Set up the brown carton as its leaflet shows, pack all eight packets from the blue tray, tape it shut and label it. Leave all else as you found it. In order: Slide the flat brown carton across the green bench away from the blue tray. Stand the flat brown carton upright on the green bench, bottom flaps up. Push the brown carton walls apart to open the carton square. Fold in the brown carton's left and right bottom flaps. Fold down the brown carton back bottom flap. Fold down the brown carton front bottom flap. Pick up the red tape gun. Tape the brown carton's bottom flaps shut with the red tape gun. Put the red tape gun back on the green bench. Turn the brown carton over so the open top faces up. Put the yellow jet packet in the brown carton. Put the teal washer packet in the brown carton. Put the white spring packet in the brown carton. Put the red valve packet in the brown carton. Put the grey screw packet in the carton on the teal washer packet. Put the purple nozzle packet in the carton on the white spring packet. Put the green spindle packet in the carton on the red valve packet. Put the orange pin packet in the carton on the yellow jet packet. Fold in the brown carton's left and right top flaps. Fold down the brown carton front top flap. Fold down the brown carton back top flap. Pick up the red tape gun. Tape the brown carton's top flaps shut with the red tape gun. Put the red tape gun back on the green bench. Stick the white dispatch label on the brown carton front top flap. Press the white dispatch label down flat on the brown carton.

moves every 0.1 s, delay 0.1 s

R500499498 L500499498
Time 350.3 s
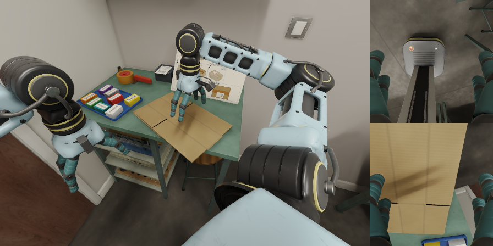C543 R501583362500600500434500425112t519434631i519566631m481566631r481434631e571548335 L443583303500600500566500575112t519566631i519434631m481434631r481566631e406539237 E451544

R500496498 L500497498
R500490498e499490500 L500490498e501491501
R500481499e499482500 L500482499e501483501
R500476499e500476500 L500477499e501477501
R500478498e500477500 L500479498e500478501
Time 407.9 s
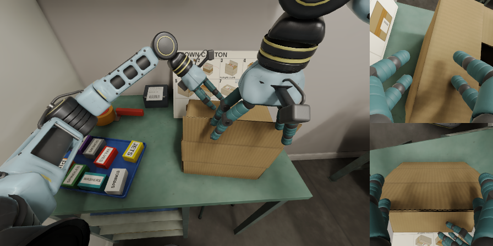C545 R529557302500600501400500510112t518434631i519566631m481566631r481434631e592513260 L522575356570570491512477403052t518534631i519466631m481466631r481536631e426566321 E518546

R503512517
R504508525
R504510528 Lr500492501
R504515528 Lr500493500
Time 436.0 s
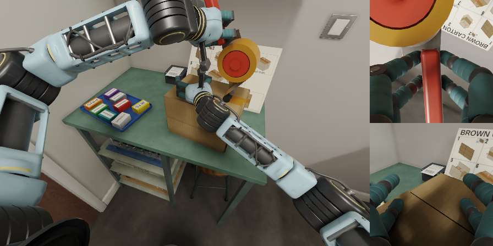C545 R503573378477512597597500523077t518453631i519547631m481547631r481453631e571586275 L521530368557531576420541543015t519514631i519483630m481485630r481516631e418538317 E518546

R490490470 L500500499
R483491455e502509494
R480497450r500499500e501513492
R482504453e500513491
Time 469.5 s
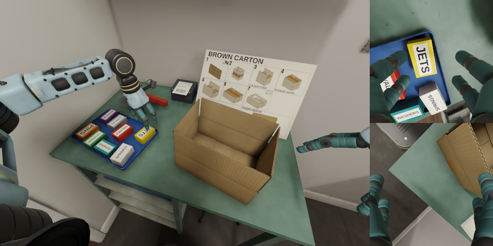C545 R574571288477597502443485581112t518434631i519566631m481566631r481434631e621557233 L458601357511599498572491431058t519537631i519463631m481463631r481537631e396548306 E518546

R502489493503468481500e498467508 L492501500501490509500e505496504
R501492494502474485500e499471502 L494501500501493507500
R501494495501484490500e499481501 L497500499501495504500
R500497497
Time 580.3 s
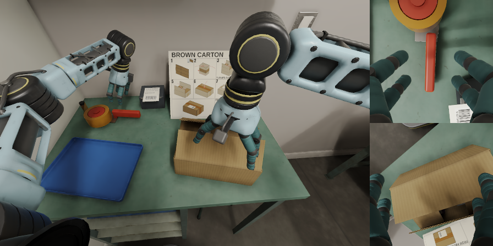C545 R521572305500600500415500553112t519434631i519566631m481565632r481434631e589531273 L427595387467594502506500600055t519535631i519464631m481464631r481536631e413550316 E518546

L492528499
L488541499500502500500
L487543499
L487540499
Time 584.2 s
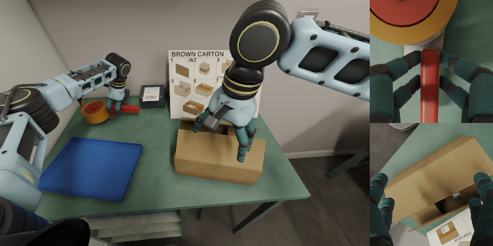C545 R517568313492599507430490570106t519438633i519560633m481560633r481440633e586529273 L419608388467594503508499600015t518514630i519483631m481483631r481514630e409553314 E518546

R481481538509532514500t500502500i500498500m500497500r500503500 L503427499501499500500e509473504
R487487525507522510500t500507501i500490502m500490502r500510502 L510435504507494496500e508477502
Rt500497498i500504498m500504498r500496498 L518443510514489490500
R498497504t500501500i500497500m500498500r500502500 L525449515520484485500
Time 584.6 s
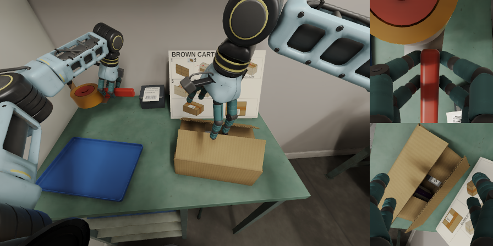C545 R511562325483597519459475588095t519443633i519555634m481554634r481446634e583528275 L420586389470595506505495600015t518514630i519483631m481483631r481514630e410545314 E518546

Rt500495498i500508497m500508497r500492497 L528452518523481482500
L525458517521482483500
R501499498 L521465513517485485500
Rr500497499 L514477508510490491500
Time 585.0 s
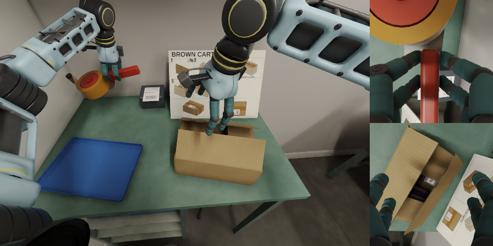C545 R510562326482596521461474588106t519438631i519561632m481561632r481439632e583528275 L429571395486596525482473595015t518514630i519483631m481483631r481514630e409542313 E518546

hold
L503494500502498499500
hold
hold
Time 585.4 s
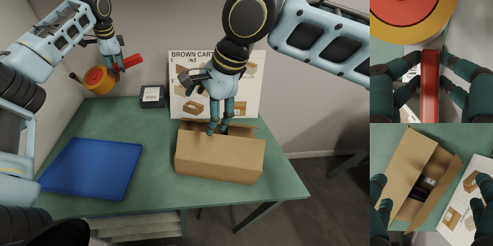C545 R510562326482596521461474588108t519438631i519562631m481562631r481438631e583528275 L431568397491595530474468591015t518514630i519483631m481483631r481514630e409542313 E518546

hold
L501498497499500502500
hold
R502500497 Lt501470482i500545465m500545465
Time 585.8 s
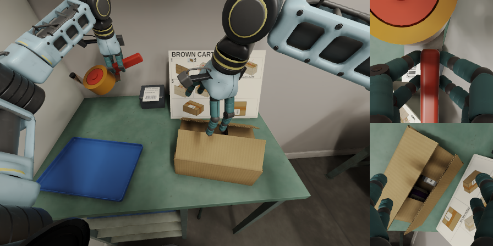C545 R510562326482596521461474588108t519438631i519562631m481562631r481438631e583528275 L431568397491595530474468591015t518514630i519483631m481483631r481514630e410541313 E518546

hold
hold
hold
hold
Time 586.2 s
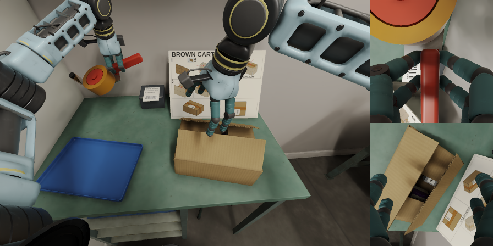C545 R510562326482596521461474588108t519438631i519562631m481562631r481438631e583528274 L431568397490595530474468591015t519514630i519483631m481484631r481514630e410541313 E518546

B499497502
B495489508
B490478516
B484466525
B480456533
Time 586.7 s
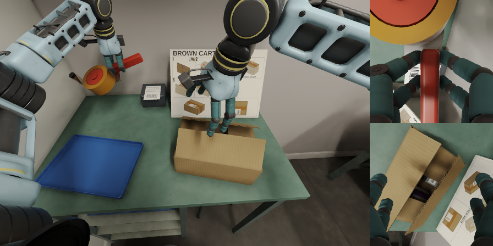C545 R511562325483596521461474588108t519438631i519562631m481562631r481438631e586528272 L432568397490595530474469591015t519514630i519483631m481483631r481514630e411541309 E518546

B476448539
B474442543
B473439545
B473439546
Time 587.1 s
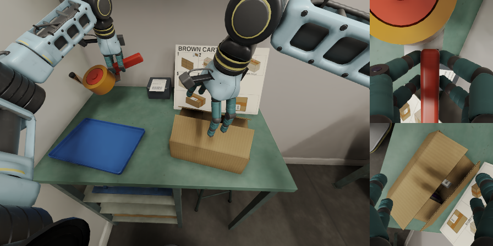C545 R511562326482596521461474588108t519438631i519563631m481562631r481437631e586528273 L432567397490595530474468591015t519514630i519483631m481484631r481514630e411541310 E518546

B474441544
B476445541
B479452536
B482461530
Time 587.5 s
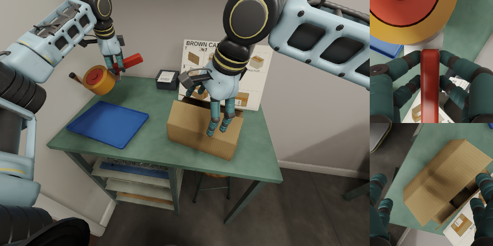C545 R510562326482596521461473588108t519438631i519562631m481562631r481437631e584528275 L431567398490595530474468591015t519514630i519483631m481484631r481514630e410542312 E518546

B486471522
B492483513
hold
hold
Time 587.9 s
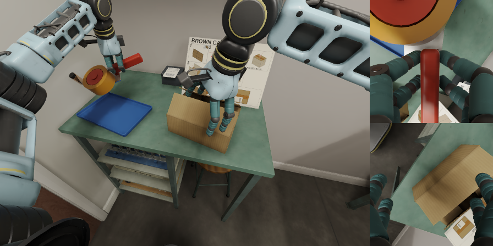C545 R510562327482596521461473588108t519438631i519562631m481562631r481437631e582528276 L431567398490595530474468591015t519514630i519483631m481484631r481514630e409542315 E518546

hold
R500499498
hold
hold
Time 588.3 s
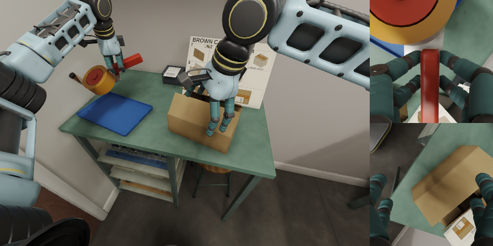C545 R511562326482596521461474588108t519438631i519563631m481562631r481437631e584528274 L431568397490595530474469591015t519514630i519483631m481484631r481514630e410541313 E518546

hold
hold
Lt499470483i500545464
hold
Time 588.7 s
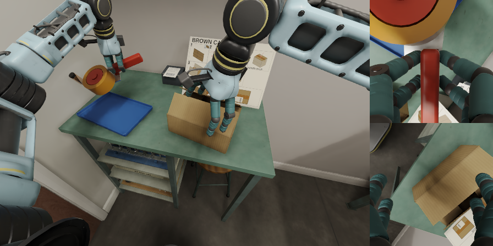C545 R510562326482596521461474588108t519438631i519563631m481562631r481437631e583528274 L431568397490595530474468591015t519514630i519483631m481484631r481514630e410541313 E518546

L501497497
hold
hold
R499501508502507505500 L512486500504496495500
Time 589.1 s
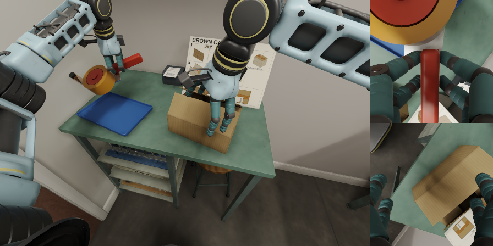C545 R511562326482596521461474588108t519438631i519563631m481562631r481437631e583528275 L431568397490595530474468591015t519514630i519483631m481483631r481514630e410541313 E518546

R498503518503514510500 L524473503508491488500
R497504530505523517500 L538458505513485480500
R497505536507528521500 L546450506515482474500
R496505541507531523500 L547447505515481471500
